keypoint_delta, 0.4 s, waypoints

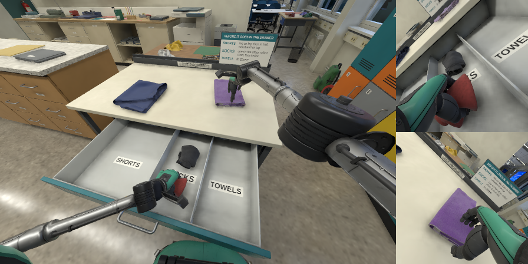R 168 377 621, 0 99 13, 4 -13 99, 60, tips 15 9 124, 20 84 126, 4 85 125, -12 85 121, -27 83 111. L -110 573 215, 0 100 -1, -26 -1 -97, 19, tips 16 -28 124, 21 -63 125, 4 -62 125, -13 -57 122, -27 -59 109. Base. Head 6 36. Camera 1233, -1 73 69, 100 2 0

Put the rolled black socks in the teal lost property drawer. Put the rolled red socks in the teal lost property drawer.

R500500499501501502499500502t500499500i500500500m500500500r500500500l499504498 L500504499488499454513500547t499529501i500471502m500470502r500467502l498466498 B500500500 E499500
